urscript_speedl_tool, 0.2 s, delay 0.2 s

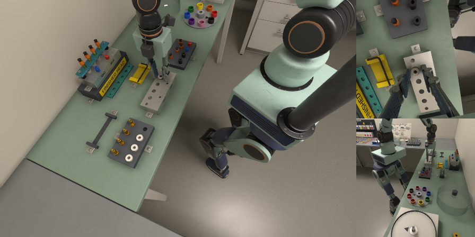R -93 512 435, -1 100 0, 93 1 -38, 31. Camera 1430, -5 90 44, 100 5 0

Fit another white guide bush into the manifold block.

speedl(in_tool([-0.110, 0.014, -0.055, 0.00, 0.00, 0.00]), a=5)
rq_move(198)
